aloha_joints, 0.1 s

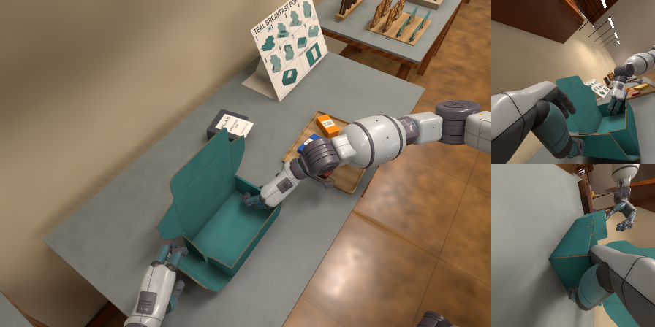R joints 81 33 -74 102 47 -38 -40, 755 76 26, 67 8 -74, -11 99 2, 4, tips 22 51 150, 29 74 154, 5 76 155. L joints 49 76 -34 93 162 -43 -87, 690 416 157, 32 -59 -74, -51 55 -66, 58, tips 21 -19 153, 30 -98 155, 6 -97 155. Torso joints 444. Base. Camera 375 533 942, 42 -45 -79, -73 -68 1
[0.848, 1.330, -0.599, 1.624, 2.820, -0.757, -1.514, 0.49, 0.021, -0.019, 0.153, 0.030, -0.098, 0.155, 0.006, -0.097, 0.155, 1.414, 0.573, -1.291, 1.781, 0.822, -0.665, -0.691, 0.03, 0.022, 0.051, 0.150, 0.029, 0.074, 0.154, 0.005, 0.076, 0.155, 0.444, 0.000, 0.000, 0.000]

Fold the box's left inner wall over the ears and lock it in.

[0.784, 1.318, -0.544, 1.569, 2.829, -0.776, -1.382, 0.39, 0.022, -0.025, 0.153, 0.030, -0.093, 0.154, 0.006, -0.095, 0.154, 1.410, 0.567, -1.298, 1.768, 0.819, -0.666, -0.695, 0.00, 0.024, 0.072, 0.141, 0.029, 0.056, 0.146, 0.006, 0.065, 0.149, 0.444, 0.000, 0.000, 0.000]
